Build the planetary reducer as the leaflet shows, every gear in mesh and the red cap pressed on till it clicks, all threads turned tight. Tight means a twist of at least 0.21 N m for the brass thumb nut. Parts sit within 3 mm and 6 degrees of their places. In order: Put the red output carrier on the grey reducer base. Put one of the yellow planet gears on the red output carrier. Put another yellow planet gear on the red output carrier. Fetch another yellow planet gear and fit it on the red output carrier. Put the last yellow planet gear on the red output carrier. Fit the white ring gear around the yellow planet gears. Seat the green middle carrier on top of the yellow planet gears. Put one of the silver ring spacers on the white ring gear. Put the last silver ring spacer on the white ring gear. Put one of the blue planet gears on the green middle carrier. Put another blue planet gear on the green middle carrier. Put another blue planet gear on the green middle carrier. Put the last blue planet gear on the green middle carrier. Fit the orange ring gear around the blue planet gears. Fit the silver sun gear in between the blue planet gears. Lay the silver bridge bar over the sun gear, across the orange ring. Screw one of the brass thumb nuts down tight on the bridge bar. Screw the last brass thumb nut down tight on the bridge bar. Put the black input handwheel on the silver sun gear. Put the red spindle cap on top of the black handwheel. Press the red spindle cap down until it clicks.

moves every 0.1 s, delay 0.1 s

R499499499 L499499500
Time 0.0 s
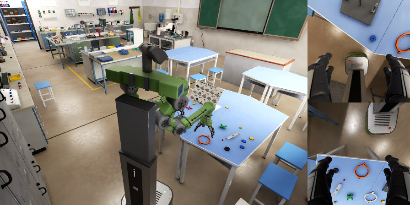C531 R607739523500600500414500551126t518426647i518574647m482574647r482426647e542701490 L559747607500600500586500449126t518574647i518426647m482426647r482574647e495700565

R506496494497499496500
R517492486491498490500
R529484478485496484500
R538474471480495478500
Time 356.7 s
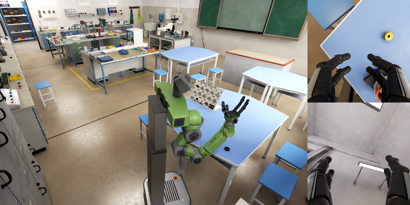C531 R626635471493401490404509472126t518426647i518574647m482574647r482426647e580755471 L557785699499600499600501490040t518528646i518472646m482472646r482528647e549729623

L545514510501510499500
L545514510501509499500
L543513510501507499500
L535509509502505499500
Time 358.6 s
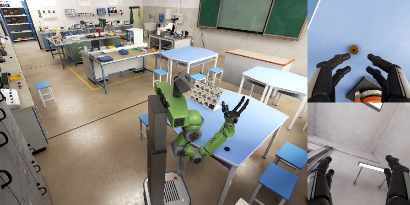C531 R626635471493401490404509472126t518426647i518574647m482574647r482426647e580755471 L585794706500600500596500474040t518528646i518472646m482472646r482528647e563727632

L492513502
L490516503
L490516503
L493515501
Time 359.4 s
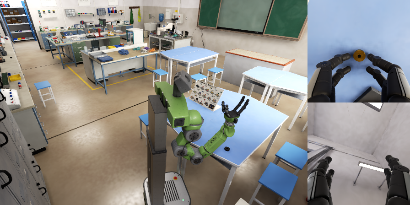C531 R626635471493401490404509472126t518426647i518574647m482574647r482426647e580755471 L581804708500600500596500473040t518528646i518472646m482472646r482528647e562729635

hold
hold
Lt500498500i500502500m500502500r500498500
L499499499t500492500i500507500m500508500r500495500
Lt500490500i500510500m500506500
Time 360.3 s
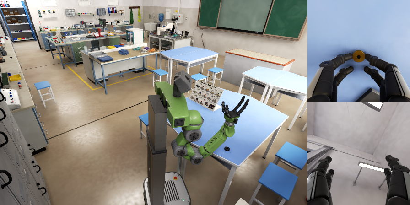C531 R626635471493401490404509472126t518426647i518574647m482574647r482426647e580755471 L581805708500600500596500473027t518521647i518478646m482480646r482521646e562729634

Lt500483494i500523492m500520492r500480492
Lt500475489i500534483m500530484r500470484
Lt500478490i500531485m500522488r500478488
Lt500480492i500528488m500511495r500489495
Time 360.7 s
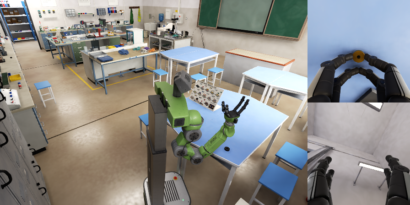C531 R626635471493401490404509472126t518426647i518574647m482574647r482426647e580755471 L581805708500600500596500474022t518518646i518480646m482495641r482506641e562729634

Lt500484494i500523491m500506498r500494498
Lt500486495i500520493m500503499r500497499
L499498499t500489496i500516495m500500501r500500501
L499493499t500490497i500514496m500498501r500502501
L500487498500499500500t500492498i500512497m500497502r500503502
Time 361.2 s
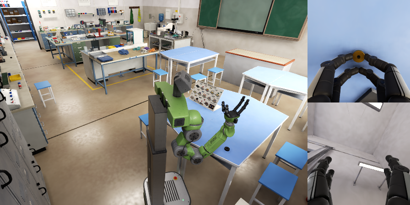C531 R626635471493401490404509472126t518426647i518574647m482574647r482426647e580755471 L581805708500600500596500473023t518519646i518480646m482494642r482507642e562729634

L504479495500491500500t500493498i500511497m500496501r500504501
L508475490500481500500t500494499i500509498m500495502r500505502
L513475484500473500500t500495499i500507498m500495502r500506502
L516480480500468500500i500506499m500495502r500505502
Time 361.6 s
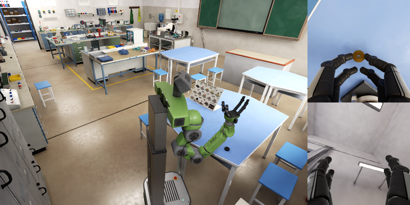C531 R626635471493401490404509472126t518426647i518574647m482574647r482426647e580755471 L584796706500600500600500491024t518519647i518479647m482489644r482512644e562729632

L518484478500466500500t500496498i500505498m500496501r500504501
L518487478499465500500i500505499m500496501r500503501
L517488479499465500500t500497499i500504499r500503501
L515488480499465500500t500496499i500507498m500500499r500501500
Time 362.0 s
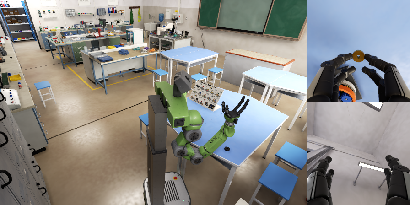C531 R626635471493401490404509472126t518426647i518574647m482574647r482426647e580755471 L591790697500600501592499540025t518519647i518479647m482484646r482517646e565733625

L514489479499465500500t500493498i500511496m500505498r500495498
L514489479499465500500i500512496
L513489480500466500500t500492498m500505499
L512489480500466500500m500502500
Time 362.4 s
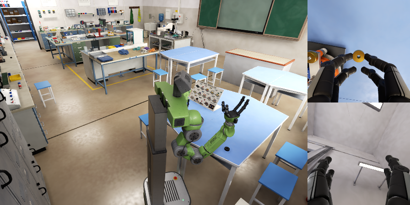C531 R626635471493401490404509472126t518426647i518574647m482574647r482426647e580755471 L598786689500600500560499580024t518519647i518479647m482488644r482513644e567736620

L512490479499466500500t500493498i500510497
L512489480499466500500t500494498i500508498m500498501r500502501
L512489480499466500500t500495498i500506498m500496501r500503501
L511488479499465500500t500496498m500495501r500504501
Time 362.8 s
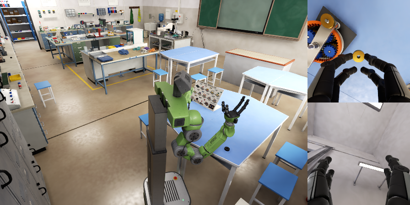C531 R626635471493401490404509472126t518426647i518574647m482574647r482426647e580755471 L603782681500600501515499599024t518519647i518479647m482488645r482513644e569739615

L511488477499465500500t500497499i500505499r500504501
L511488476499466500500r500502501
L511488475499466500500t500493498i500510497m500504499r500497499
L511486474499466500500t500491497i500513496m500507498r500493498
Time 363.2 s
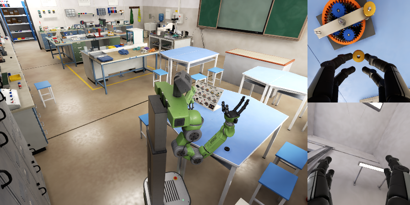C531 R626635471493401490404509472126t518426647i518574647m482574647r482426647e580755471 L608777672501600501465500594025t518520647i518479647m482484645r482517646e570740610

L511485471499466500500m500506498
L511484469500467500500t500493498i500511497m500502500r500498500
L509485472499473501500t500494498i500509498m500498501r500502501
L506488477499482501500t500495498i500507498m500496501r500504501
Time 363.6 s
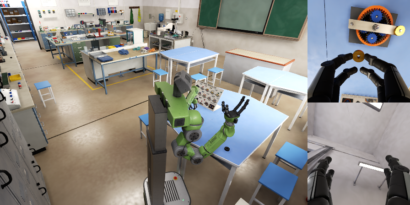C531 R626635471493401490404509472126t518426647i518574647m482574647r482426647e580755471 L613771660501600501425500566024t518519647i518479647m482490644r482511644e570738602

L503493487499491500500t500496499i500506498m500495501r500505501
Li500505498r500504501
Lt500497499m500497501r500503501
Lt500495498i500507498m500500501r500500501
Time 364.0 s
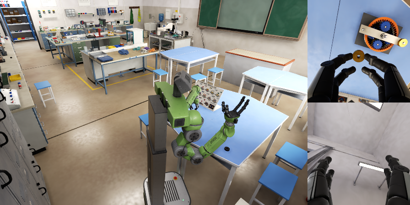C531 R626635471493401490404509472126t518426647i518574647m482574647r482426647e580755471 L614769655500600500417500556025t518520647i518479647m482485645r482516645e570734599

Lt500494498i500509497m500502499r500498499
Lt500493498i500510497m500504499r500496499
Lm500503499r500497499 B497497500
B489487499
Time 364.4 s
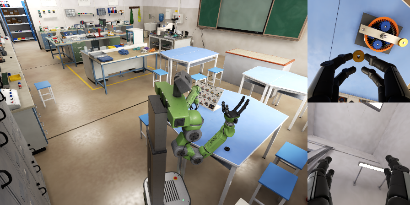C531 R626635471493401490404509472126t518426647i518574647m482574647r482426647e580755471 L614769655500600500418500557024t518519647i518479647m482487645r482514645e570734599

Lt500494498i500509498m500499500r500501500 B480474499
Lt500495498i500507498r500502500 B473465499
Lt500496499i500506499m500497501r500503501 B471464499
Lm500497501 B475470498
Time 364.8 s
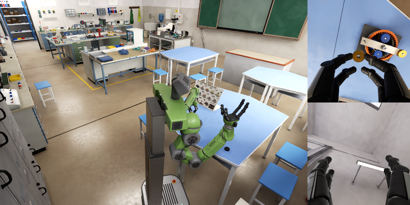C531 R620635459493401490404509472126t518426647i518574647m482574647r482426647e574755460 L608769643500600500418500557024t518519647i518479647m482487645r482514645e564734588

Lt500495499i500508498m500499500r500501500 B485481499
hold
Lt500496499i500507498
Li500506498m500499500r500501500
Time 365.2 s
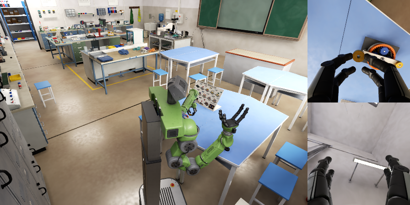C531 R615635449493401490404509472126t518426647i518574647m482574647r482426647e569755450 L604768633501600500418500557024t518519647i518479647m482485645r482516645e560734578

Li500505499m500498501r500502501
Lt500497499
hold
L498498497
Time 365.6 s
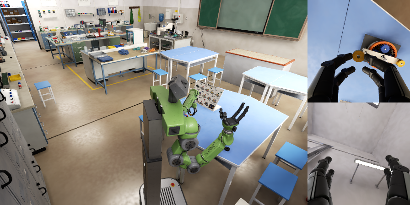C531 R616635451493401490404509472126t518426647i518574647m482574647r482426647e570755451 L605769635500600500418500557025t518519647i518479647m482484646r482517646e560734579

Lm500499500r500501500
Li500504498
Li500504499m500499500
L498499499500499500500i500505498
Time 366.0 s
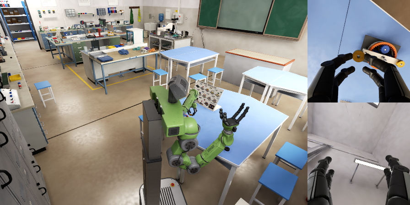C531 R616635451493401490404509472126t518426647i518574647m482574647r482426647e570755450 L605769635500600500418500557025t518520647i518479647m482483646r482518646e560734578

L495499500500492500500t500495499i500507498m500502500r500498500
L493501502500484500500t500495498i500509497m500503499r500497499
L491503504500475500500t500494498m500503499r500497499
L491504505500469500500t500495498i500507498
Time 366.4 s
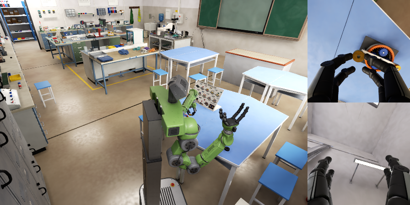C531 R616635451493401490404509472126t518426647i518574647m482574647r482426647e569755450 L603769636500600500410500543024t518519647i518479647m482485645r482516646e560735579

L491503504500466500500m500499500r500501500
L492503503500465500500r500501500
L492503502500465500500m500500501
L493503502500465500500i500509498m500502500r500498500
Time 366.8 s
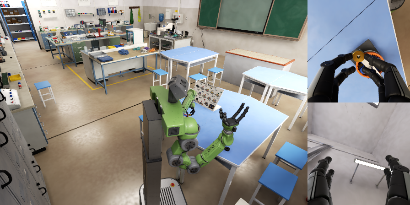C531 R616635451493401490404509472126t518426647i518574647m482574647r482426647e570755450 L600772638500600500400500495024t518519647i518479647m482485645r482516645e558737579

L494503503500466500500t500493498i500510497m500504499r500496499
L494504503500466500500m500503499r500497499
L494504502500465500500t500494498i500508498m500500499r500499500
L494504502500465500500t500496498i500507498m500498500r500502500
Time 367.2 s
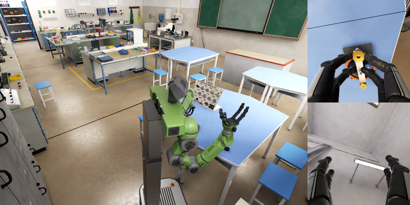C531 R616635451493401490404509472126t518426647i518574647m482574647r482426647e570755450 L597773639500600500415500447024t518519647i518479647m482488645r482513645e557738580

L494505502500465500500t500496499i500506498m500497501r500503501
L495505502500466500500t500497499i500505498m500497501r500503501
L496509501500466500500t500494498i500509497m500501500r500499500
L497512500500469500500t500493498m500503499r500497499
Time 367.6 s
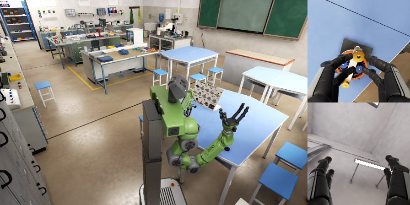C531 R616635451493401490404509472126t518426647i518574647m482574647r482426647e570755450 L595776640500600500451500413025t518520647i518479647m482485645r482516645e556741580

L498514500500480500500i500510497
L499512500t500493498
L499508499i500509498
Lt500494498i500508498m500499500r500501500e495484492
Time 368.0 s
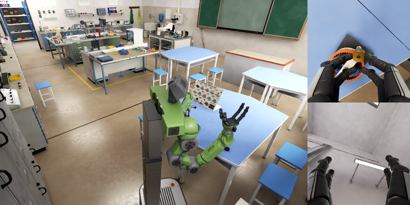C531 R616635451493401490404509472126t518426647i518574647m482574647r482426647e570755450 L595782641500600500474500404024t518519647i518479647m482488644r482513644e556746580

Lt500495498i500507498
Lt500496499i500507498m500497501r500503501
L499499499i500506498
L498500499501500500500t500495499i500508498m500500501r500500501
